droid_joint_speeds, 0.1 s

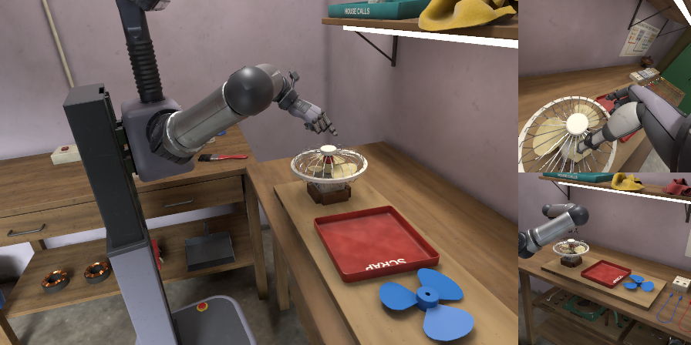R joints 140 53 55 130 73 92 -31, 470 -176 252, 45 16 -88, 33 -94 0, 60, tips 13 -10 103, 13 87 104, 5 37 64, -8 33 58. Torso joints 736. Camera -14 -981 588, 30 85 -44, 92 -38 -9

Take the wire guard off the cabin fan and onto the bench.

[-0.21, -0.12, -0.10, -0.04, -0.20, -0.13, 0.18, 0.45, 0.000, 0.019, 0.001, 0.000, -0.017, 0.002, 0.000, 0.000, 0.000, 0.000, 0.000, 0.000, 0.000]
